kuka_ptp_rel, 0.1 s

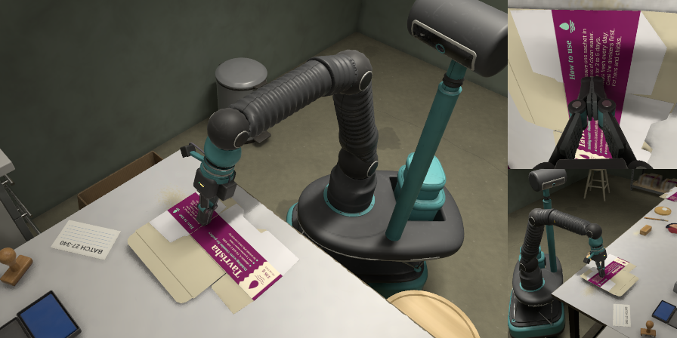R joints -45 15 73 -4 75 89, 496 407 792, 25 15 -96, -65 -70 -29, 0. Torso joints 112. Camera 386 1005 1559, 0 -70 -72, -100 -1 0

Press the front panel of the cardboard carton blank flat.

PTP_REL {A1 0.00, A2 0.00, A3 0.09, A4 0.00, A5 -0.09, A6 0.01}
GRIP(0.1)
